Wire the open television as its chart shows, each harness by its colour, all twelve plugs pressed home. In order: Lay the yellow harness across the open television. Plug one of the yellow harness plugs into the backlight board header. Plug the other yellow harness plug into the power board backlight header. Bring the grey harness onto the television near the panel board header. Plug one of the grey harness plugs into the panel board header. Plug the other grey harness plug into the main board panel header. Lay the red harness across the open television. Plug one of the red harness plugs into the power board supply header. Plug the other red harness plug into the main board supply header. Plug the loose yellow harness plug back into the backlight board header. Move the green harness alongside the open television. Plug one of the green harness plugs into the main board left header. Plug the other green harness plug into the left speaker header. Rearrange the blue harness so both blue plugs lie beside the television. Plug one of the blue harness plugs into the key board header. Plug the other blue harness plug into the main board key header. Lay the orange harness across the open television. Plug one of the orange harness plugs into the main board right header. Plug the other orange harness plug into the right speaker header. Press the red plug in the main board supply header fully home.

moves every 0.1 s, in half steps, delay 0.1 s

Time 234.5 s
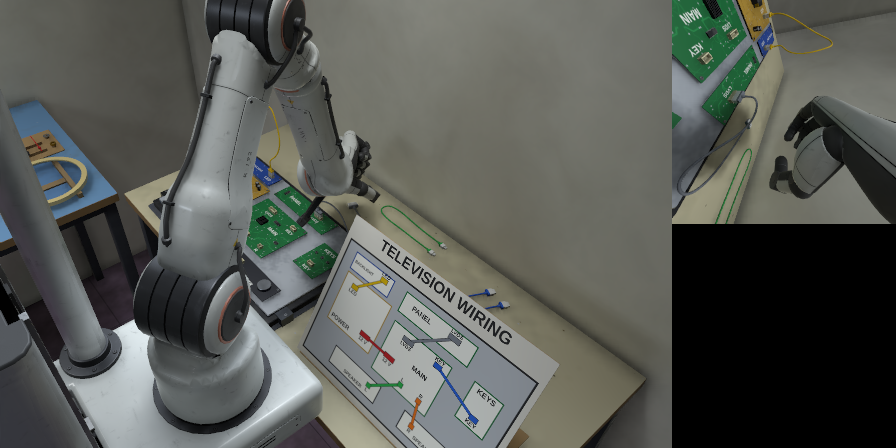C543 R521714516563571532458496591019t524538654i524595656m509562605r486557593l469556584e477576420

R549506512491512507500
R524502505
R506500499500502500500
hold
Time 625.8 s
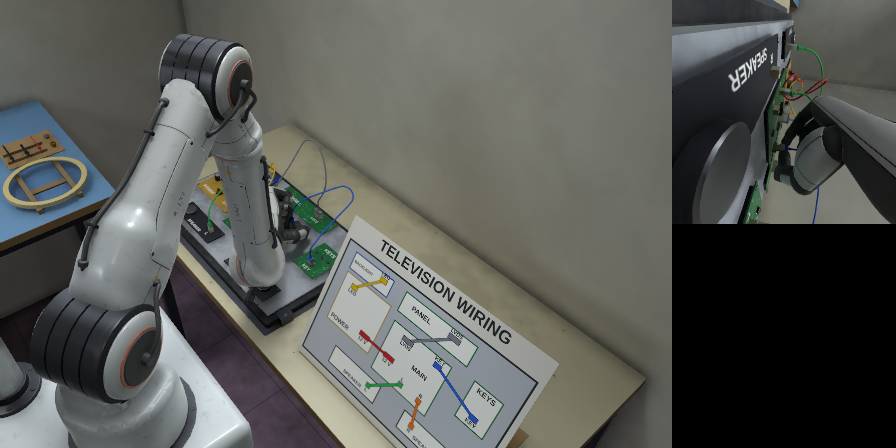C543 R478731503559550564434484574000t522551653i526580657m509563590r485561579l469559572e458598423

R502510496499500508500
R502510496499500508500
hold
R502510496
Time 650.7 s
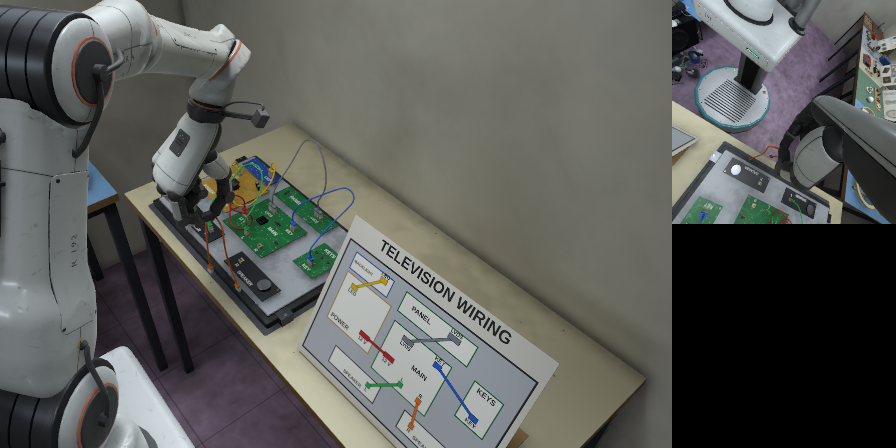C543 R444682452520597516424526440000t524557655i527573658m509564588r486561579l469560572e432569374

hold
hold
hold
hold
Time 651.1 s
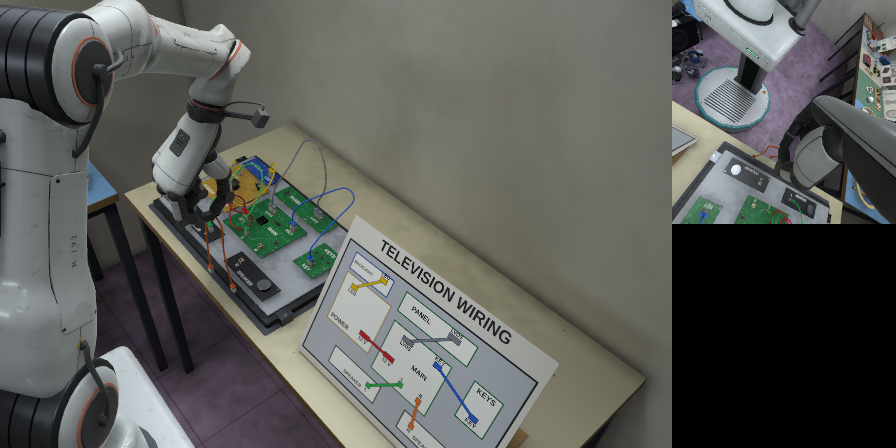C543 R444682452520597516424526440000t524557655i527573658m509564588r486561579l469560572e432569374

hold
hold
hold
hold
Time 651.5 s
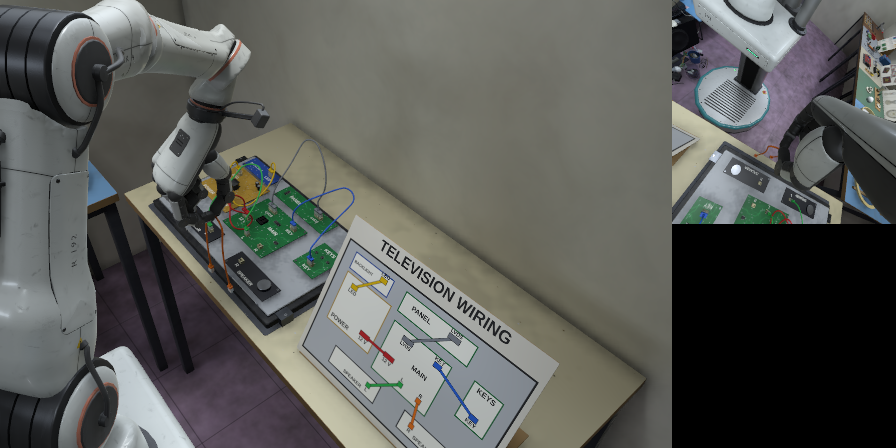C543 R444682452520597516424526440000t524557655i527573658m509564588r486561579l469560572e432569374

hold
hold
hold
hold
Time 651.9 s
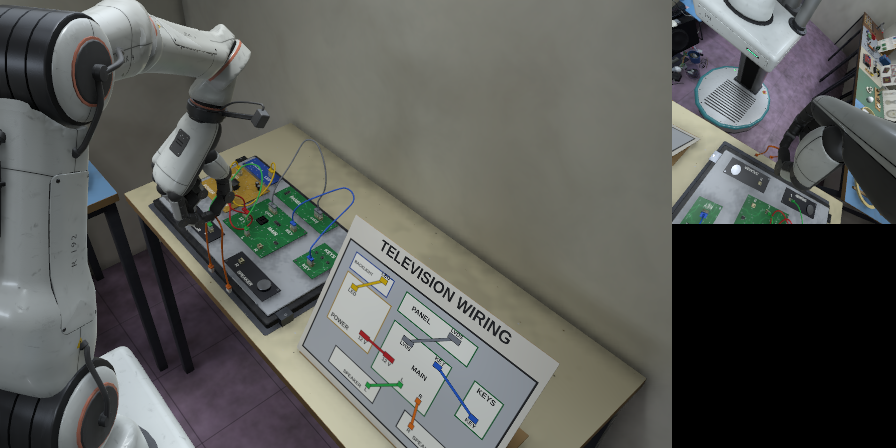C543 R444682452520597516424526440000t524557655i527573658m509564588r486561579l469560572e432569374

hold
hold
hold
R500506497
R500516497
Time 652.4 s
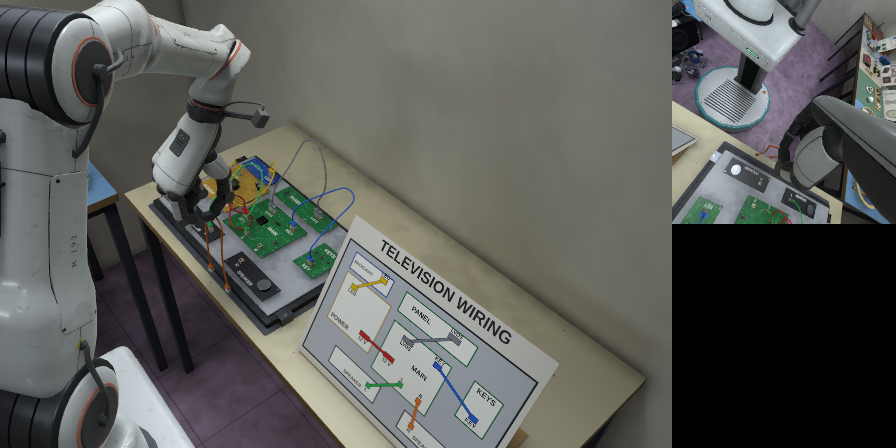C543 R444683452520597516424526440000t524557655i527573658m509564588r486561579l469560572e432569375

R503528500
R508536504
R513546510
R521554516t503517490i504483488
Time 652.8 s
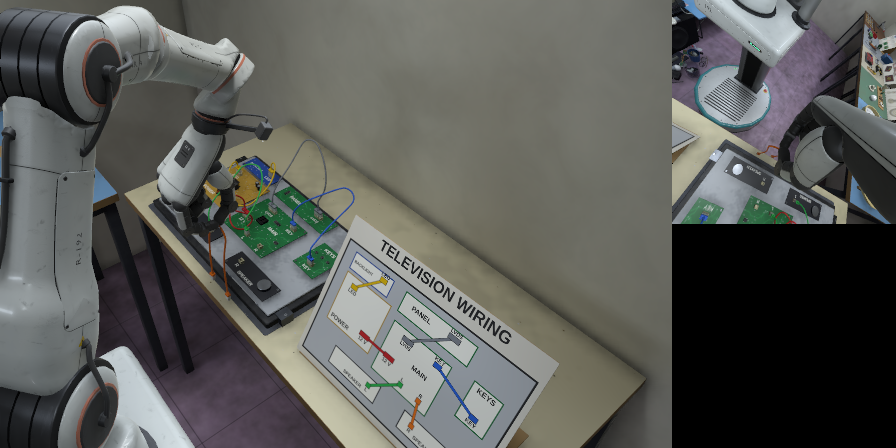C543 R446691454520597516424525440000t524557655i527573658m509564588r486561579l469560572e433572379

R531562524t503516491i504484489
R537566529t503519489i504482487
R541566533t504521487i505479485
R547564537t504524485i505477483
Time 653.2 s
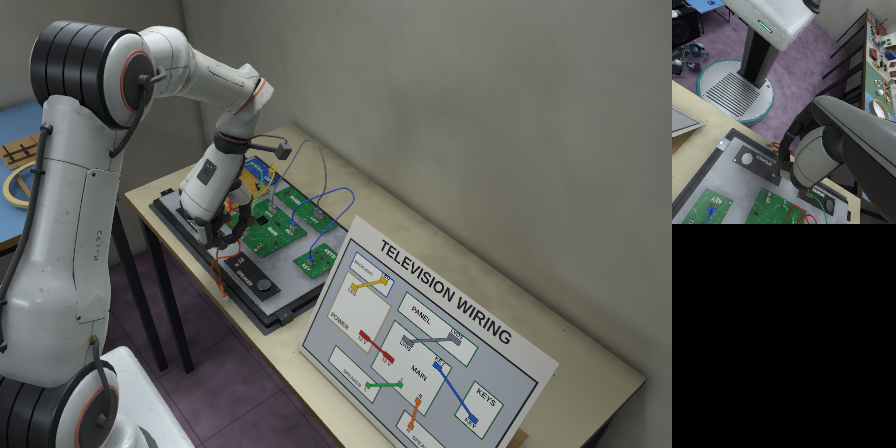C543 R454706461520597515424525440000t524557655i527573657m509564588r486561579l469560572e439581390

R551562538t505527483i506475481
R551560538t505529481i506472478
R549558540
R549554540
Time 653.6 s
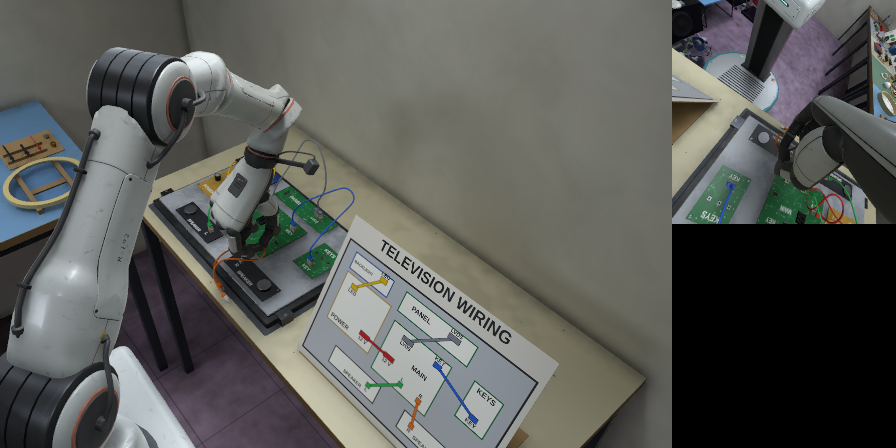C543 R465720470519597515424524440000t524557655i527573657m509564588r486561579l469560572e446595401

R547548537
R541544533
R537536529
R529528522
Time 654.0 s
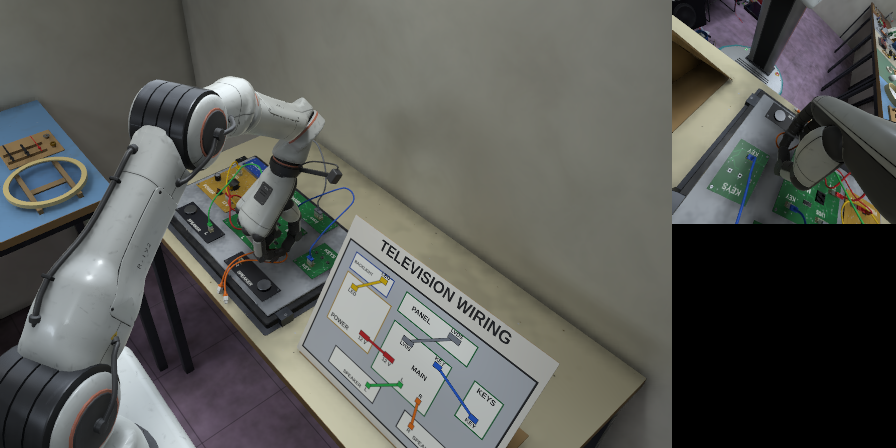C543 R474730476519597515424524440000t524557655i527573657m509564588r486561579l469560572e450606407

R520518514
R513512510
R508504504t505527482i506474480
Rt504523485i505477483m500500499r500501498l500500499
